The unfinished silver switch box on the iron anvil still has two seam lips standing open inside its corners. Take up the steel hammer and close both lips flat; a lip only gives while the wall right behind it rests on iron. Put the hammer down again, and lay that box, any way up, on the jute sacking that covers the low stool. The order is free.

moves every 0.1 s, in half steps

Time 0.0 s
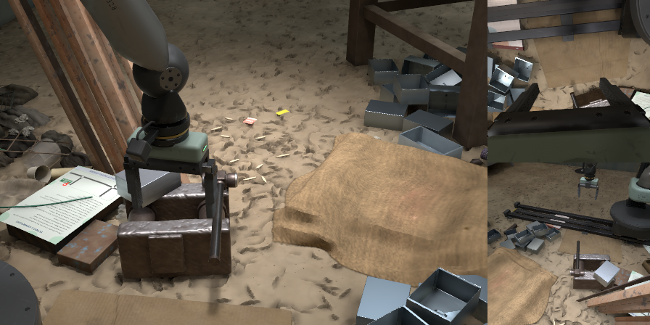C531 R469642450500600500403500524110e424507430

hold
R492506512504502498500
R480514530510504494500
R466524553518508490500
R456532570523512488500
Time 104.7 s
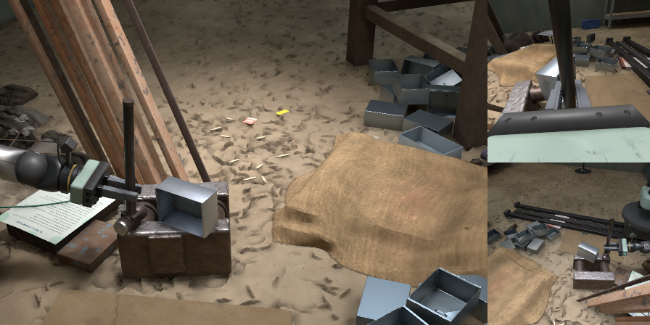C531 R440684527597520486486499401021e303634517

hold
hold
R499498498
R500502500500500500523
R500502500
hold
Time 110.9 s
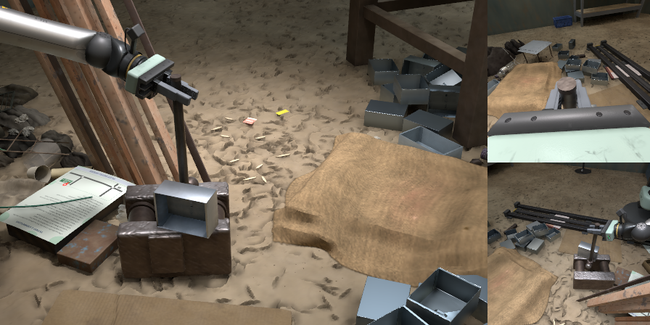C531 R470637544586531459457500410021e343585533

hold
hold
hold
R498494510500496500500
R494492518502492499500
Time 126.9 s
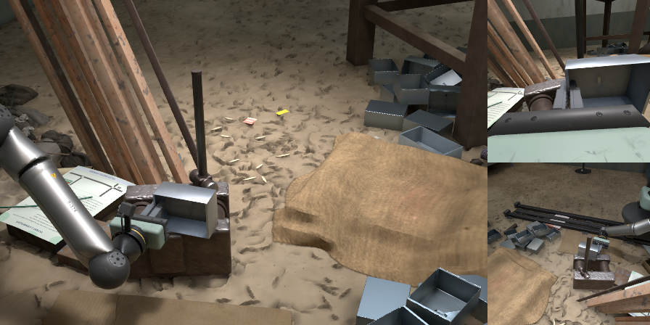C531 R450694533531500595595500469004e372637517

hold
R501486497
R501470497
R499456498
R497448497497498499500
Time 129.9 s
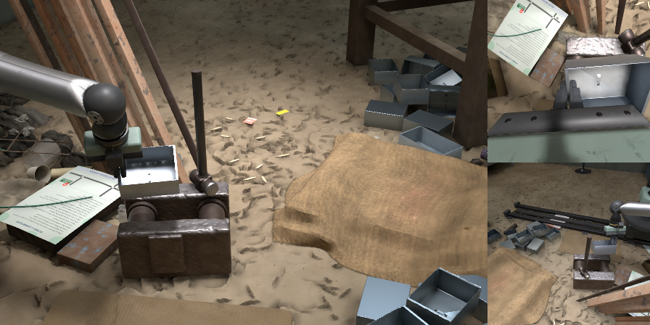C531 R429677535494591542599500515004e346608533

B500494500
B500488500
B500481500
B500474500
B500467501
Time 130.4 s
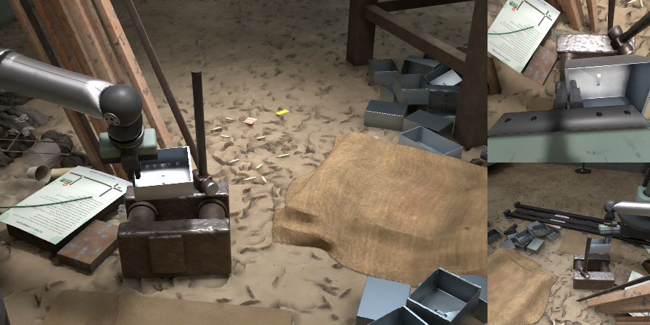C531 R438677533494591542599500515004e354608531

B500462501
B500457501
B500452501
B501447501
B501443500
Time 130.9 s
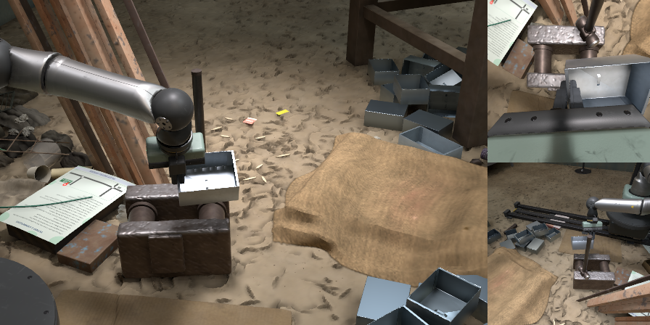C531 R464677527494591542599500515004e378608525

B500439500
B500436501
B500433502
B500431501
B500430501
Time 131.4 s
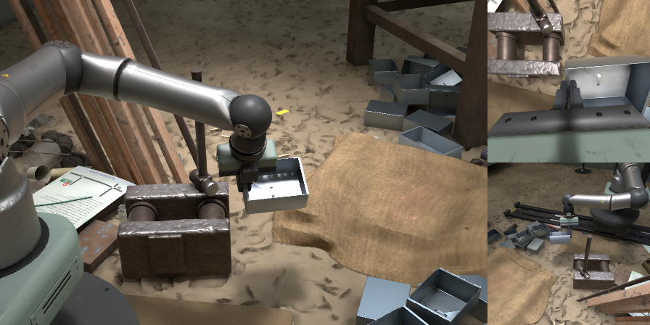C531 R499677518494591542599500515004e413608516

B500429501
B500429501
B500429501
B500431501
B500432501
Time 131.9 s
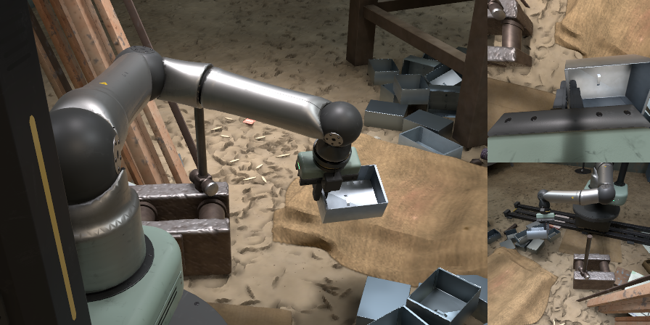C531 R537677509493591542599500516004e451608507

B500434501
B499437501
B499441501
B500445501
B500449501
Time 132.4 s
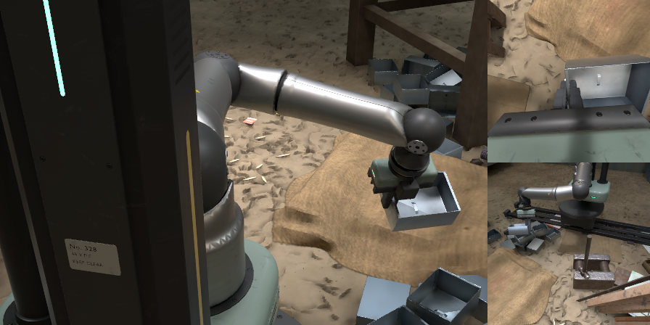C531 R569677502493591542599500516004e484608499

B500454501
B500460501
B499465501
B499471500
B500477500
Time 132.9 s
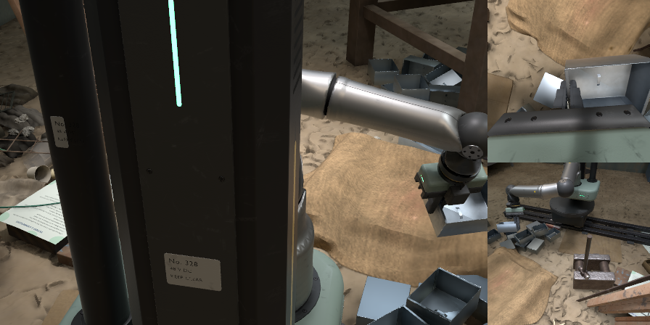C531 R588677497493591541599500516004e504608494

B500484500
B500490500
R500498500499500498500
hold
hold
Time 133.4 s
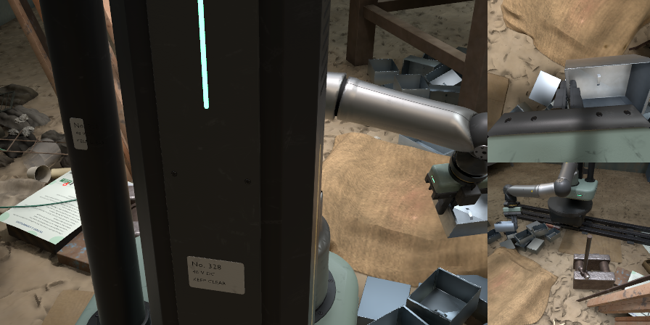C531 R591677497493591541599500517004e508608493

hold
R501500502
R498504512498492496500
R497510525496484495500
R496516538491476493500
R496522547490470491500
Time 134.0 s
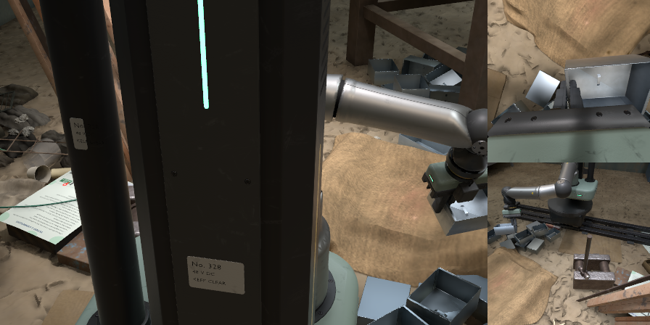C531 R591679502492593536596498528004e507610492

R495524552490468491500
R497522551489468489500
R497522551491468489500e498528494
R495522552490468491500e500528494
R496522554490468491500e507514497
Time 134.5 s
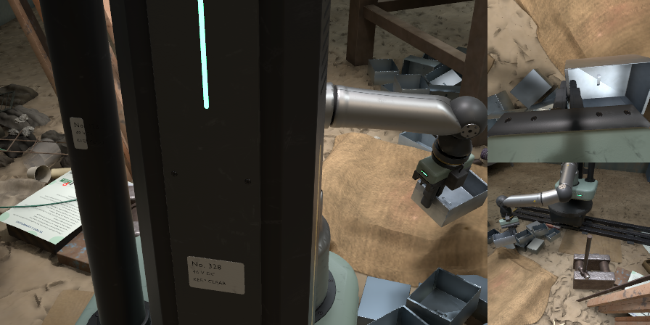C531 R590686516490597523582495556004e507617491

R498522553492468490500e512494502
R497522551492468490500e513496501
R498520553490468491500
R498522553489468489500
R499522550492468490500
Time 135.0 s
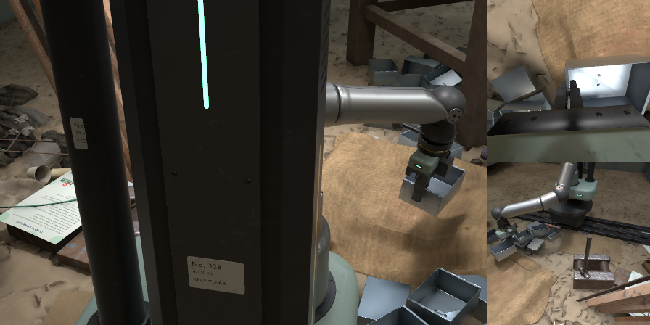C531 R589693531493599509560497580004e512618490

R498524548492470492500
R498528546492472492500
R497536540494476492500
R499542533497482493500
R496546528500486496500
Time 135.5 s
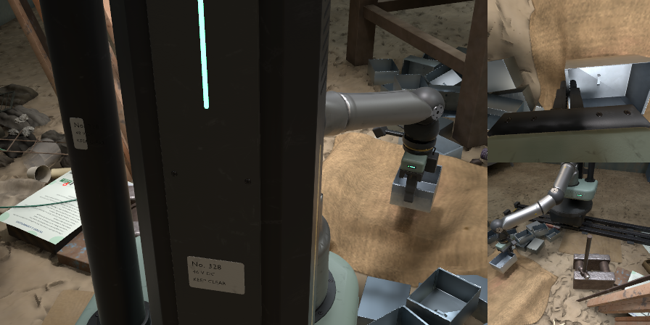C531 R588702542498600500539500592004e520623488

R496550521500488496500e529512492
R496542517500492496500e527510493
R499530513501496497500e523512493
R500516506502498499500
R499504503
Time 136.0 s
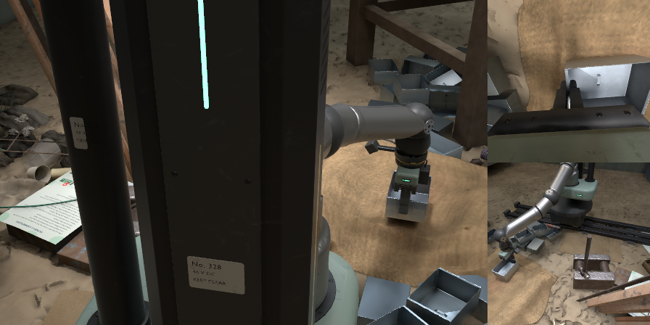C531 R588713546500600500532500595004e527626485

hold
hold
R500500500
R500504500
R501508502
R503508501
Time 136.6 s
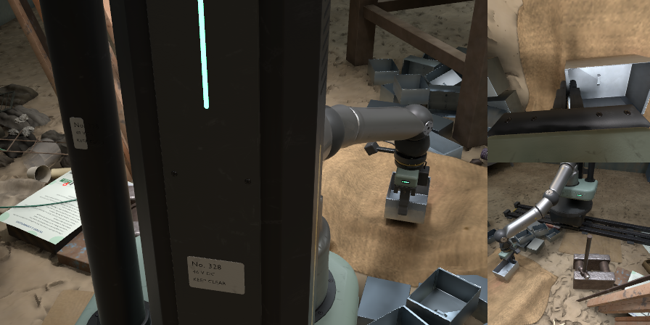C531 R587713546500600500532500595004e527627485

R502508499
R500510500
R501510502
R501510502
R501510502
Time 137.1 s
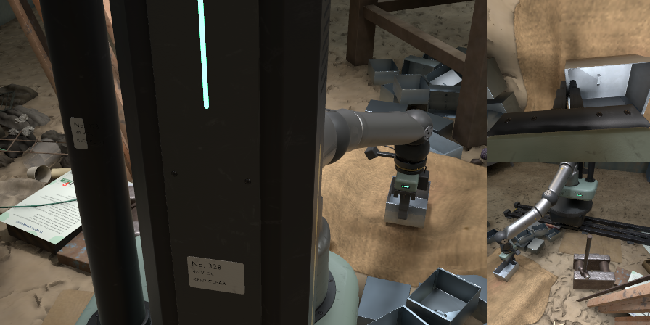C531 R588717547500600500532500595004e529628484

R500510500
R500510500
R500510500
R502510499
R500498500
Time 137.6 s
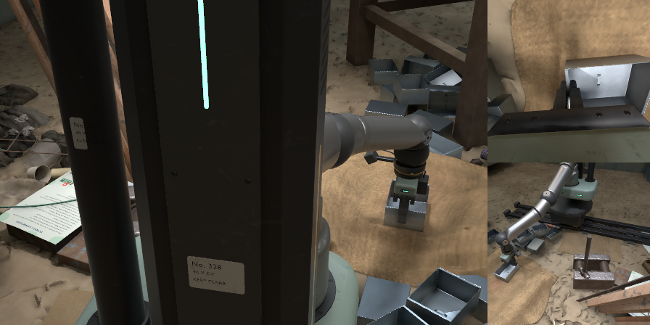C531 R588719546500600500532500595004e531629483

hold
hold
hold
hold
hold
R501500502500500500520
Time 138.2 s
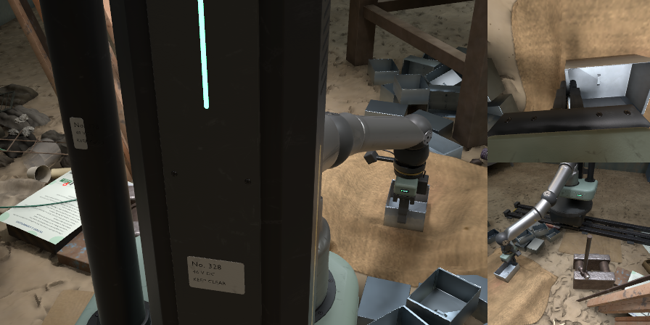C531 R587719546500600500532500595004e531629483

hold
hold
hold
hold
hold
R499484498
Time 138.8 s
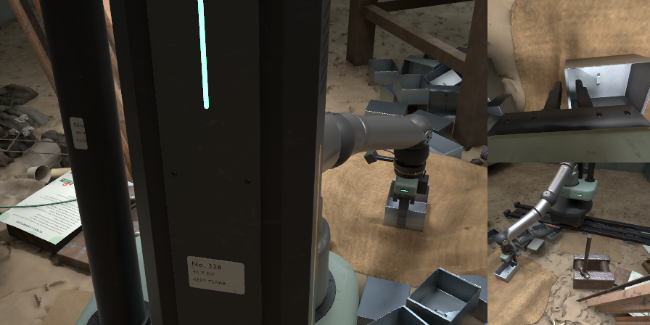C531 R588719547500600500532500595024e531629483

R499464498
R499446498
R498438494500500500525
R487436495503504501500
R475442493504508500500
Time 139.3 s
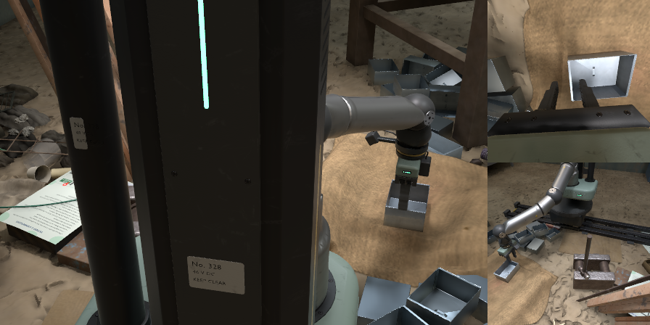C531 R586705546500600501533499594050e520622488

R453454491509516501500
R433464489516524502500
R421470487519528503500e385482504
R417472487519528503500e387486495
R416472485519528503500
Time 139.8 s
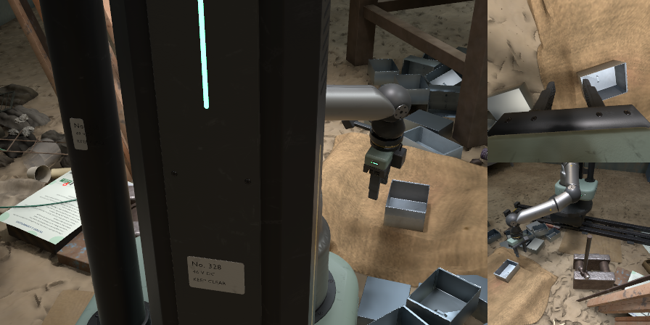C531 R568694542500599517553486584049e491616490

R416472485519530503500
R417474487519530503500
R417472487519530505500
R416472485521530504500e402474463
R418472484520530502500e401474454
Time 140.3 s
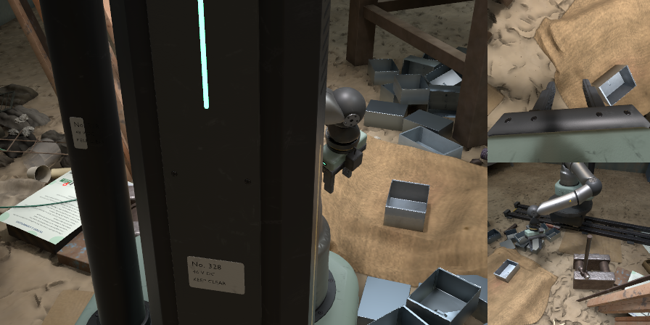C531 R545686538504593535575474561049e462608483

R418472486519528503500e408474450
R419472488519528503500
R420474490520530502500
R421478492520530502500
R422482495520530502500
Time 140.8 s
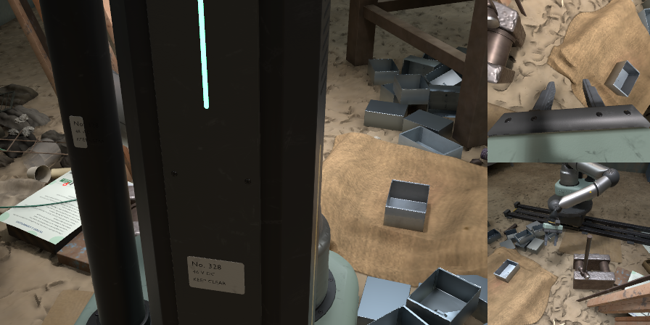C531 R522679535514585551589467531049e437600466

R424486499519530503500e437480431
R425488503519530503500
R427490506520528502500
R430492509520528502500
R430496509521530504500
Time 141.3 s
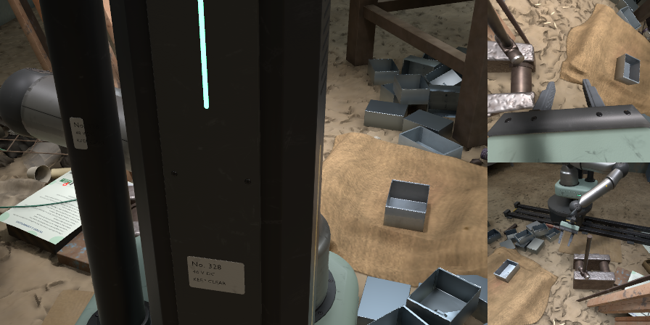C531 R504676536526576559594466502049e423593448

R430498509520530502500
R429498512520530502500
R431496511520530502500
R431496511520530502500
R431498511520530502500
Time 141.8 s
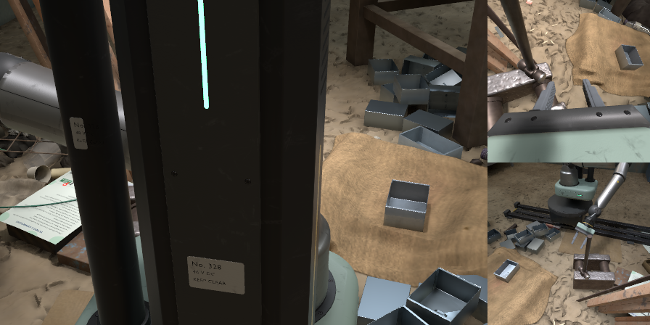C531 R482675539544563564590473465049e419584439

R433498510520530502500
R439500514520530502500
R446506522520528502500
R457514533520528502500
R465522541520530502500
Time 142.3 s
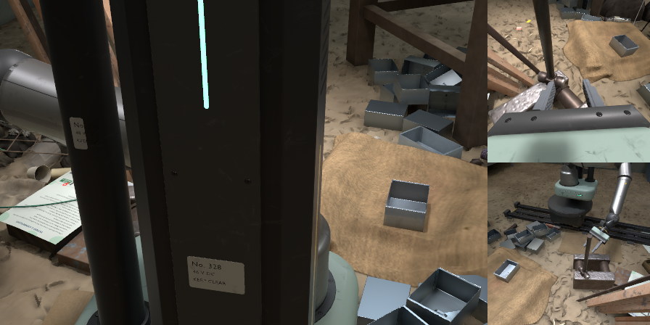C531 R466676544560552561576485437049e420585442

R475528549520530502500
R482530555520528502500
R488526548517524504500
R491520536512516504500
R495512519507508501500
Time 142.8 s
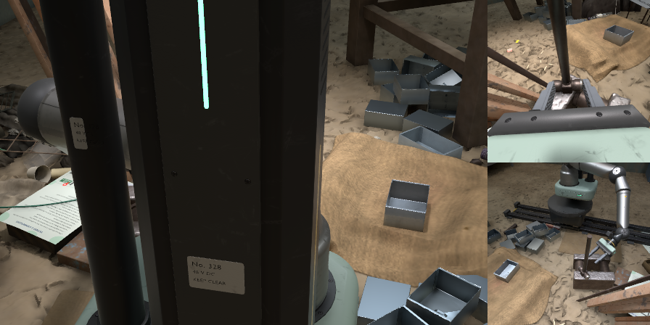C531 R461683557573545552558499419049e428601455

hold
hold
hold
R507504506
R515508511
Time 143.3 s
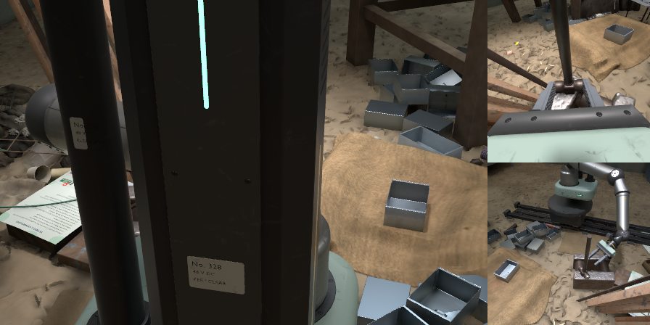C531 R462684558573544552558500418049e429603456

R524514516
R526518522
R529518523
R531518522
R529520523
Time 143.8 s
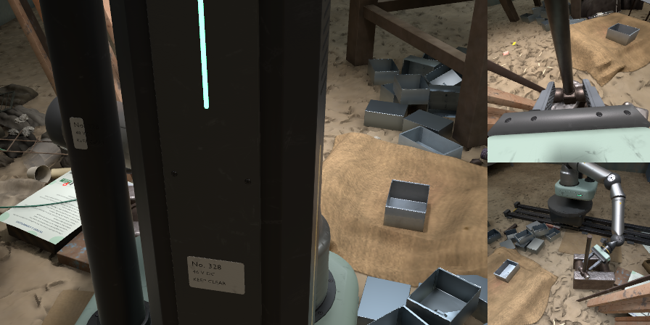C531 R470689564573544552558500418049e434608462

R528518521
R524514516
R518510512
R509506507
hold
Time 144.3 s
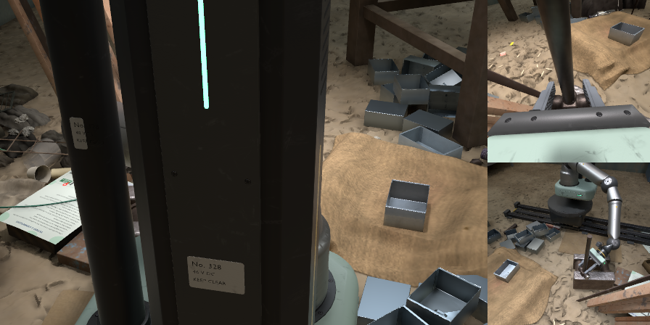C531 R475692568573544552558500418049e439612465

hold
R500500500500500500460
R500500500500500500460
R500500500500500500460
R500500500500500500479
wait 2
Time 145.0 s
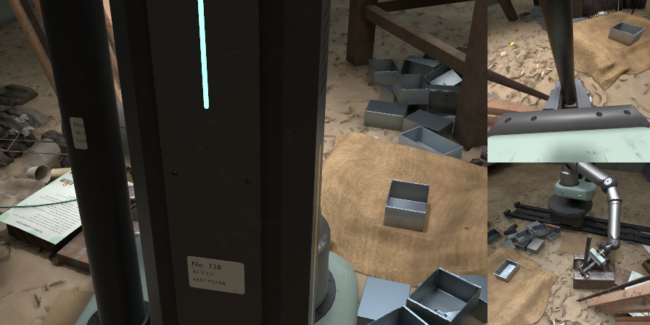C531 R475692568573544552558500418021e439612465

R500486500
R501470497
R500452500503502501500e483468490
R499448498504506505500
R500464496507512512500
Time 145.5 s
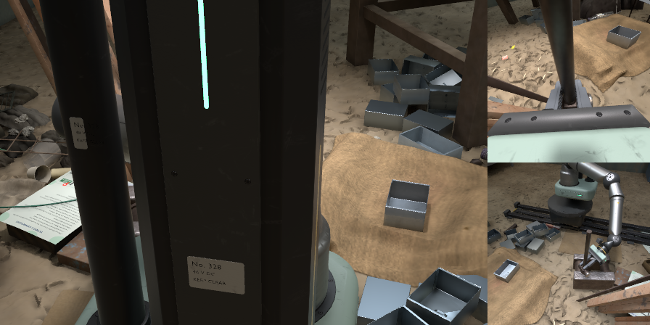C531 R475685567573545551556502417021e436605464

R501482493512518519500
R505494491513522521500
R504498490514524522500
R502498490514524524500
R503498492513524525500
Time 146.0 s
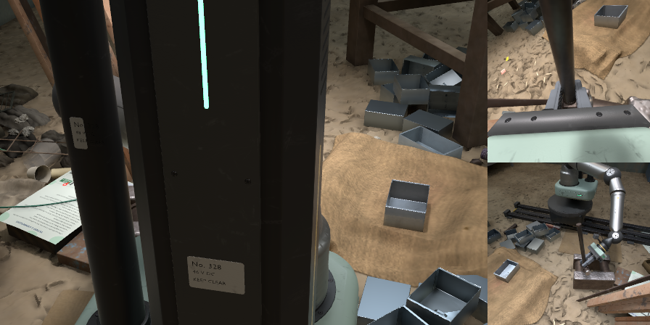C531 R476683565572555542535523409021e437599466

R503498492512524523500
R501498491514524522500
R501498491514524524500
R501498493513522525500
R501498493512522523500
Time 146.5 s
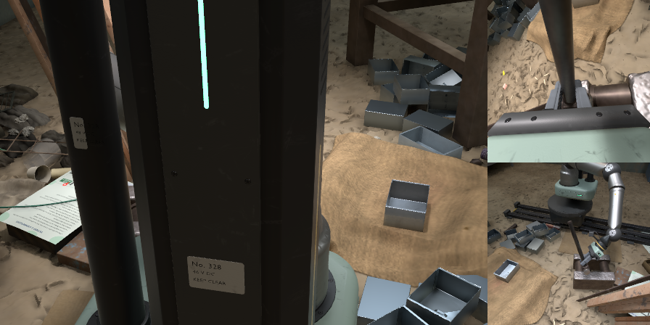C531 R477684563566567533507539408021e440592469

R501498493514524522500
R501498493514524524500
R501500491513524525500
R499500492513524525500
R501500493513524525500
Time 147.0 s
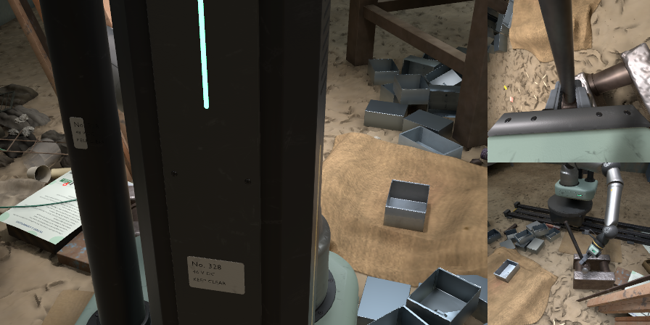C531 R477685560556578528476548416021e443585471

R500500494514522524500
R501502493514522524500
R500504494513524525500
R500504494513524525500
R500504494514522522500
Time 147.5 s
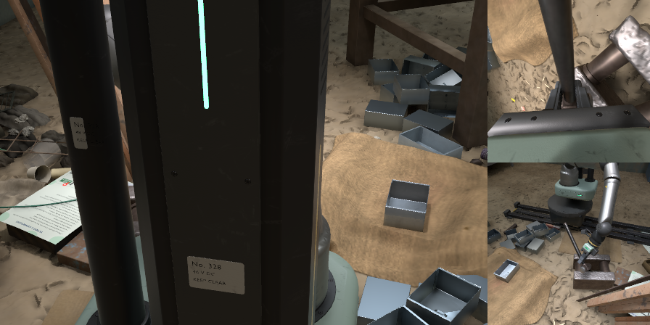C531 R477687559542586528446548431021e447579473

R500504494514524522500
R500506494513524525500
R500508496513522525500
R500508496514522524500
R500508496514524524500
